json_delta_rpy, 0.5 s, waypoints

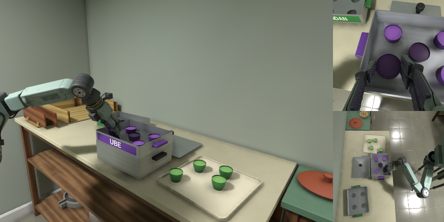R 681 144 150, 54 19 -82, 33 -94 0, 52. Base. Camera 265 -701 485, 63 73 -27, 76 -64 2

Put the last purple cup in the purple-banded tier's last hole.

{"arm": {"position": {"x": -0.8, "y": 0.1, "z": -20.4}, "rotation": {"roll": 0.0, "pitch": 0.0, "yaw": -0.7}, "grip": 0.53}, "base": {"forward": 0.0, "left": 0.3, "turn_left": 0.0}}
